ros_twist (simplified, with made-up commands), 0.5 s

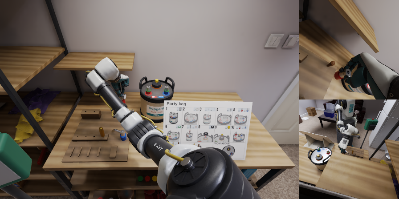R 532 -526 226, -12 -7 -99, 50 -86 0, 16, tips 14 30 124, 24 61 125, 7 61 125, -11 43 56, -22 42 51. Base. Head -56 38. Camera 53 -77 699, 42 -65 -63, -83 -56 2

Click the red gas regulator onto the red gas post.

twist: {linear: {x: -0.062, y: -0.092, z: 0.077}, angular: {x: -0.01, y: 0.00, z: -0.69}}
gripper: {position: 0.001}
thumb: {thumb_x: 0.000, thumb_y: 0.000, thumb_z: 0.000}
index: {index_x: 0.000, index_y: 0.000, index_z: 0.000}
middle: {middle_x: 0.000, middle_y: 0.000, middle_z: 0.000}
ring: {ring_x: 0.000, ring_y: 0.000, ring_z: 0.000}
little: {little_x: 0.000, little_y: 0.000, little_z: 0.000}
cmd_vel: {linear: {x: 0.000, y: 0.000}, angular: {z: 0.000}}
head: {pan: 0.00, tilt: 0.00}
